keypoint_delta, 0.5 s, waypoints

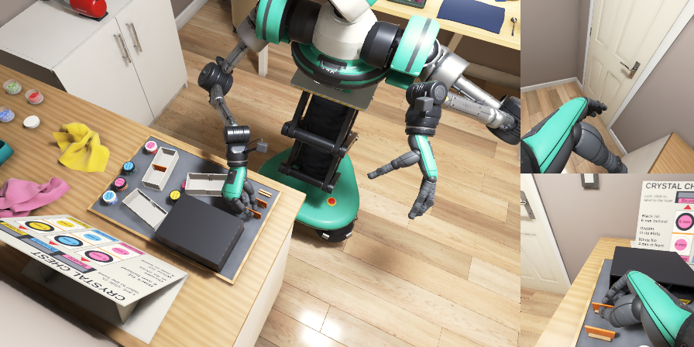R -24 932 455, 46 82 -34, -56 -2 -83, 0, tips 15 37 125, 16 57 126, 6 43 75, -10 40 66, -21 39 59. L 288 682 371, -63 65 -42, -66 -17 73, 96, tips 15 12 123, 21 -106 124, 4 -106 125, -13 -107 122, -28 -104 102. Base. Camera 976, 0 85 53, 100 0 0

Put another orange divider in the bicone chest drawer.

R497475505498500495497500496t501511497i501490497m500500497r500500497l501500497 L500500500
